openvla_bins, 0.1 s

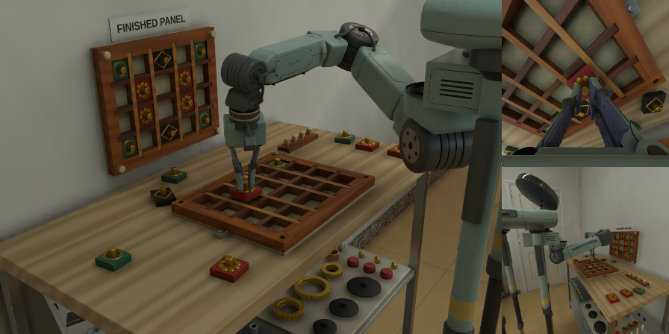R -12 24 1190, 1 85 52, -99 8 -11, 12. Base. Camera 548, -3 -93 -38

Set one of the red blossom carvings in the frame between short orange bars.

128 128 128 128 126 127 1 128 128 128
